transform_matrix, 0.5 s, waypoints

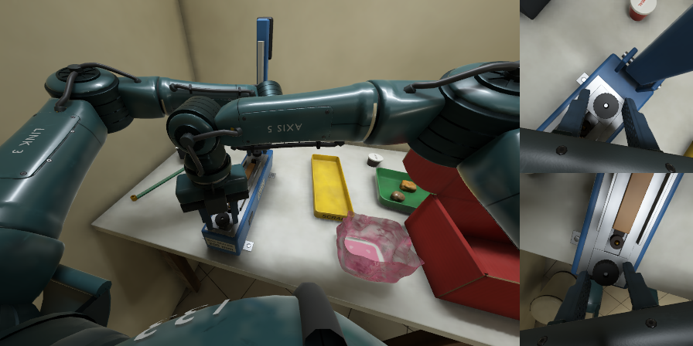R 298 150 97, 0 0 -100, 52 -86 0, 41. L 566 147 100, 40 25 -88, 51 -86 -1, 41. Base. Head 14 40. Camera 111 21 404, 74 19 -64, 25 -97 0
right matrix: 0.856 0.517 0.002 0.298 0.517 -0.856 -0.004 0.150 -0.001 0.004 -1.000 0.097; gripper: 0.041
left matrix: 0.761 0.512 0.399 0.566 0.448 -0.859 0.247 0.147 0.469 -0.009 -0.883 0.100; gripper: 0.041
base: 0.000 0.000 0.000
head: 0.251 0.701

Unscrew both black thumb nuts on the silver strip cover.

right matrix: 0.865 -0.502 0.006 0.298 -0.502 -0.865 -0.006 0.154 0.008 0.002 -1.000 0.097
left matrix: 0.766 -0.501 0.402 0.566 -0.443 -0.866 -0.233 0.147 0.465 0.000 -0.885 0.099
base: 0.000 0.000 -0.001
head: 0.251 0.698
